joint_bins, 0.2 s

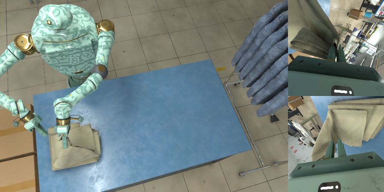R joints 79 60 -67 109 -126 65 113, 587 -236 229, 59 38 -71, -77 0 -64, 12. L joints 98 -13 -72 43 64 -76 -17, 709 -115 319, 74 -20 -64, 65 -4 76, 6. Torso joints 308. Base. Camera 1048 144 1497, -39 16 -91, 28 96 6

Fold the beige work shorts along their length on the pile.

122 125 120 140 105 138 147 20 128 128 128 129 128 127 129 15 128 128 128 128
